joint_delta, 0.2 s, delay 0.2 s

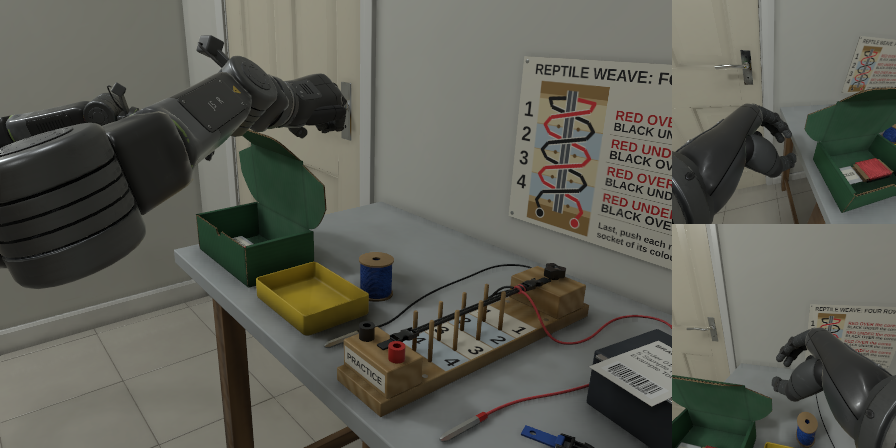R joints 124 63 -103 107 60 -27 84, 620 -194 286, 45 62 -64, 87 -14 47, 24, tips 15 27 124, 24 66 125, 7 66 125, -10 40 66, -21 39 59. L joints 73 67 -56 108 74 -34 56, 592 223 159, 27 -68 -69, -96 -10 -28, 24, tips 15 -27 124, 24 -66 125, 7 -66 125, -10 -40 66, -21 -39 60. Torso joints 182. Base. Camera 160 -930 440, 53 78 -34, 82 -57 -1

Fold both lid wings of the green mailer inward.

R455495514359997510120499t500500500i500500500r500500500l500500500 L533381516323715448398501t500500500m500500500r500500499l500500500 T497 B500500500
